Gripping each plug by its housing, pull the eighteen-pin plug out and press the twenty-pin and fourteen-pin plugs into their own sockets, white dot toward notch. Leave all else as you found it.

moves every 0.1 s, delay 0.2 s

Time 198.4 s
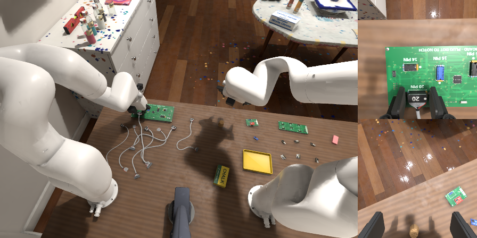C556 R565662387527587542584500446089e597559284 L449690391503598520599500484035e426560310

L500498501486499502500
L501498502483499503500
L501499501483499503500
L501499501490499502500
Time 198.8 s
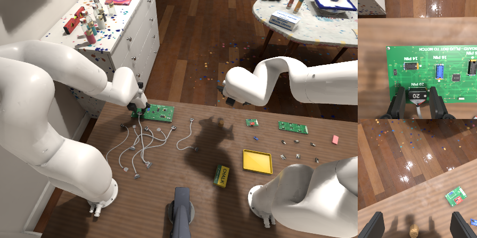C556 R565662387527587542584500446089e597559284 L449689391502599511599500484035e426560311

hold
L500500500499500500500
hold
hold
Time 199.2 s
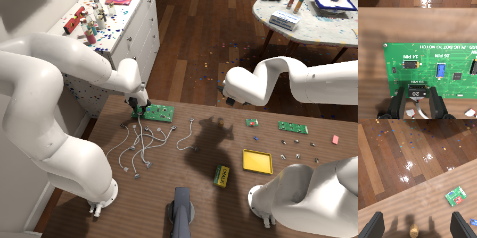C556 R565662387527587542584500446089e597559284 L449688391499600495599500486035e427562315

L500500499500500500465
hold
L500500500
hold
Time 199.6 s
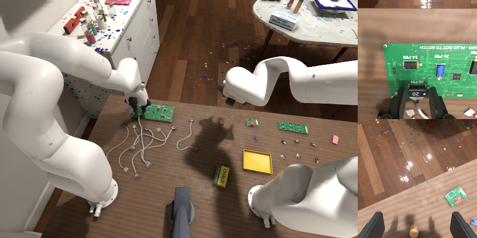C556 R565662387527587542584500446089e597559284 L449688391499600495599500485035e427562315

hold
hold
hold
hold
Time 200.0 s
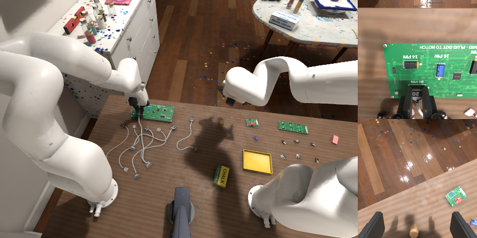C556 R565662387527587542584500446089e597559284 L449688391499600495599500485010e427562315

hold
L500501500
L500503500
L500504500
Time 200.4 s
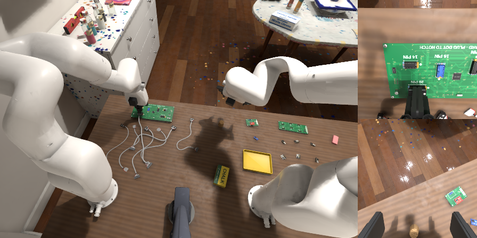C556 R565662387527587542584500446089e597559284 L449688391499600495599500485000e427562315

L500503500
L500503499
L500503498
L499504497
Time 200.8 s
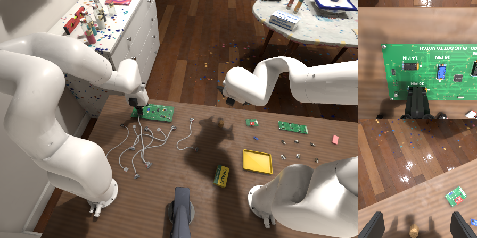C556 R565662387527587542584500446089e597559284 L449689391499600495599500485000e427562316

L499505497
L499506496
L499508495
L498509494
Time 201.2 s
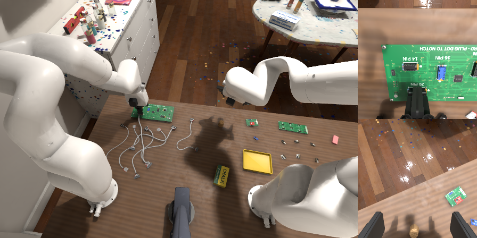C556 R565662387527587542584500446089e597559284 L449690391500600496599500485000e427562316

L498510494
hold
hold
hold
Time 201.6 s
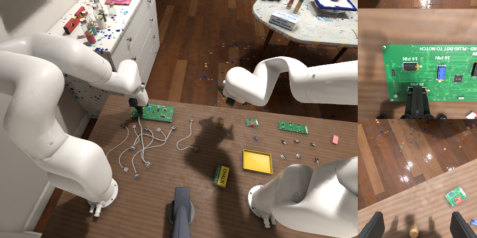C556 R565662387527587542584500446089e597559284 L449690391500600497599500485000e427562316

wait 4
L498512493
L498514492
L497516491
L497517490
L497518490
hold
hold
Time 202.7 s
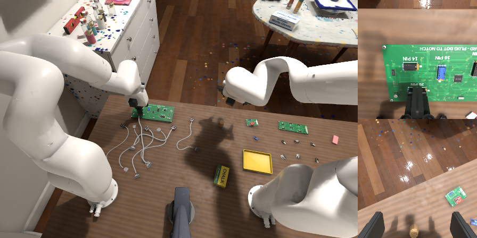C556 R565662387527587542584500446089e597559284 L449690391500600497599500485000e427562316

hold
hold
hold
hold
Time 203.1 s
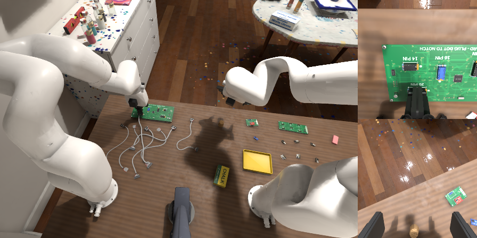C556 R565662387527587542584500446089e597559284 L449690391500600497599500485000e427562316

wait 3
L497519490496500501500
L497520489
L497521489496500502500
hold
hold
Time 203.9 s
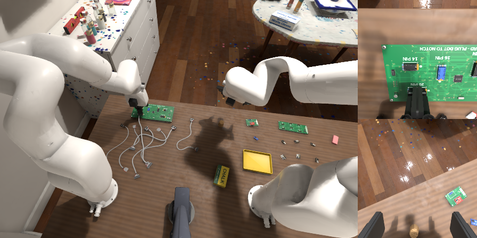C556 R565662387527587542584500446089e597559284 L449690391500600496599500485000e427562316

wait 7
L497521488
L496522488
hold
L496523487
hold
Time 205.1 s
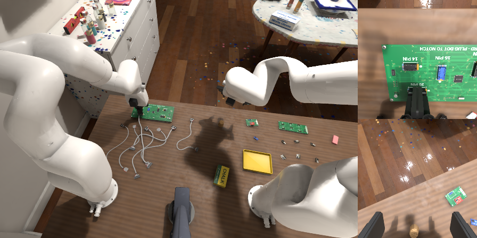C556 R565662387527587542584500446089e597559284 L449690392499600496599500485000e427562316

hold
hold
hold
hold
hold
hold
hold
hold
hold
hold
hold
L496524487
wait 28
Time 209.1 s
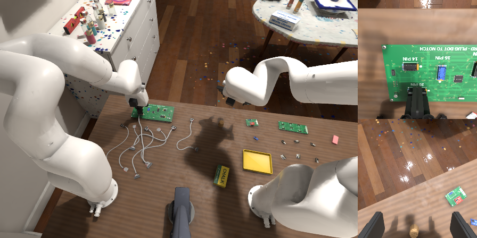C556 R565662387527587542584500446089e597559284 L449690392499600497599500485000e427562316

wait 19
L496524487498500500500
L496523487499500500500
L496523487499500501500
L496524487499500501500
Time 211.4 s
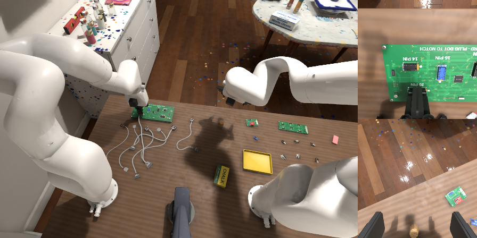C556 R565662387527587542584500446089e597559284 L449690392500600497599500485000e427562316

hold
hold
hold
L496524487
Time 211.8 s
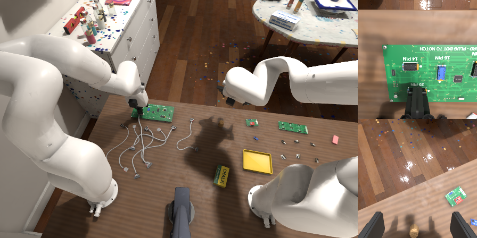C556 R565662387527587542584500446089e597559284 L449690391500600499599500485000e427562315

hold
hold
hold
hold
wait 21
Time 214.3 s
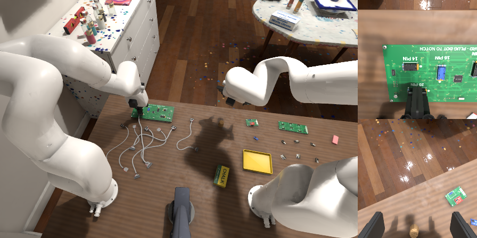C556 R565662387527587542584500446089e597559284 L449690391500600500599500485000e427562315

hold
hold
hold
hold
hold
hold
hold
hold
hold
hold
hold
hold
hold
hold
hold
hold
hold
hold
hold
hold
L496524487
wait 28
